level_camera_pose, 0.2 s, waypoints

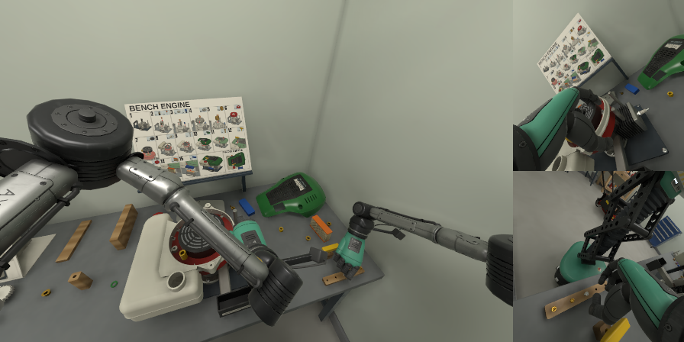R 323 642 285, 0 100 0, -54 0 -84, 9, tips 18 29 107, 18 64 108, 6 43 74, -10 41 66, -22 39 59. L -22 429 254, -16 94 31, 32 34 -88, 69, tips 15 -5 124, 24 -89 126, 6 -89 125, -10 -40 66, -21 -39 60. Base. Head 0 35. Camera 703, 0 59 81, 100 0 0
R581660321500600500446500416009t500500500i500500500m500500500r500500500l500500500 L494607314484594531532534412069t500500500i500500500m500500500r500500500l500500500 B500500500 E500500

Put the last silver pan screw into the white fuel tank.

R581663321500600500446500416010 Lr500499500
